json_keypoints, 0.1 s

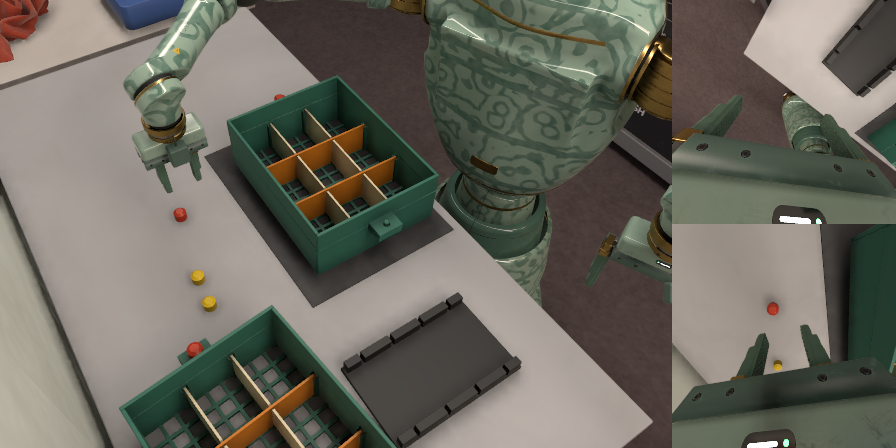R 591 -397 112, -1 0 -100, -93 37 1, 46. L 420 340 209, 0 0 -100, 8 -100 0, 110. Base. Camera 1028 275 935, -50 -37 -79, -60 80 0
{"right": {"points": [592.3, -396.8, 232.5, 621.3, -409.5, 112.1, 560.2, -385.2, 112.8]}, "left": {"points": [420.0, 340.1, 328.6, 425.7, 275.6, 208.5, 415.3, 405.1, 208.7]}, "base": [0.0, 0.0, 0.000]}

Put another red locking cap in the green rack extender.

{"right": {"points": [601.8, -413.8, 197.8, 631.0, -428.1, 77.7, 570.6, -402.1, 78.0]}, "left": {"points": [420.2, 340.2, 328.5, 425.7, 275.8, 208.3, 415.4, 405.3, 208.6]}}
